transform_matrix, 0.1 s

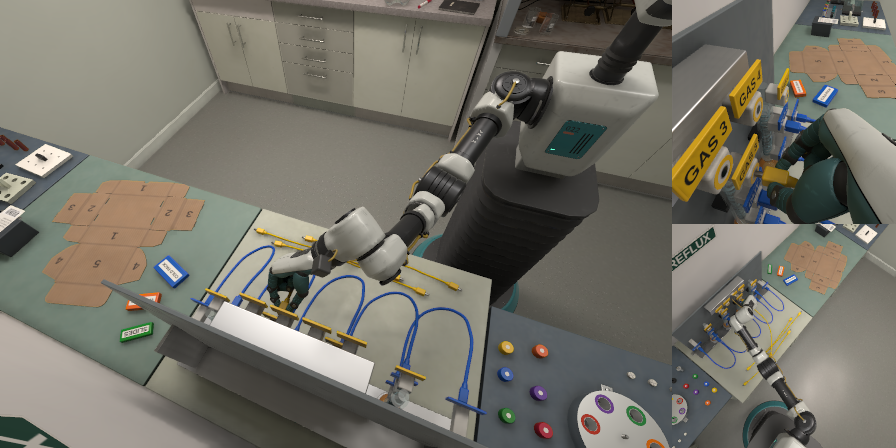R 707 -517 1094, 57 -2 -82, -3 -100 0, 3, tips 15 35 123, 16 61 125, 7 45 63, -10 43 56, -22 42 51. Base. Camera 859 -323 1679, -52 -24 -82, -36 93 -4
matrix: 0.821 -0.033 0.570 0.707 -0.025 -0.999 -0.021 -0.517 0.570 0.003 -0.821 1.094; gripper: 0.003; thumb: 0.015 0.035 0.123; index: 0.016 0.061 0.125; middle: 0.007 0.045 0.063; ring: -0.010 0.043 0.056; little: -0.022 0.042 0.051
base: 0.000 0.000 0.000

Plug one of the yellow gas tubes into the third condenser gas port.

matrix: 0.820 -0.029 0.572 0.715 -0.023 -1.000 -0.018 -0.513 0.572 0.002 -0.820 1.094; gripper: 0.000; thumb: 0.019 0.056 0.115; index: 0.020 0.039 0.116; ring: -0.010 0.044 0.055
